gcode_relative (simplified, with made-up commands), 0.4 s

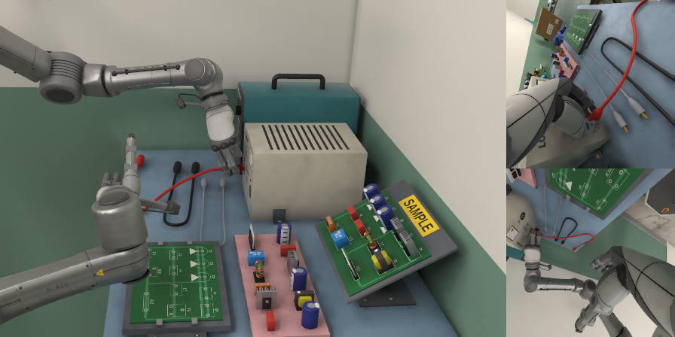R 516 19 225, 6 88 47, -26 47 -84, 104, tips 9 -10 133, 25 112 135, 7 113 135, -11 113 131. L 745 350 68, 39 16 -91, 1 98 17, 15, tips 16 -37 134, 25 -68 135, 6 -67 135, -11 -46 61. Base. Camera 604 -1140 723, 12 91 -40, 99 -11 4

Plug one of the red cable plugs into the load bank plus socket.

T2 G91 G1 X10.9 Y0.7 Z0.5 A0.0 B0.0 C0.0 S0.0
T2 M100 (thumb) 2.0 -9.1 -10.0
T2 M100 (index) -0.6 6.0 -4.9
T2 M100 (middle) -0.2 5.1 -4.0
T2 M100 (ring) 0.0 0.0 -1.3
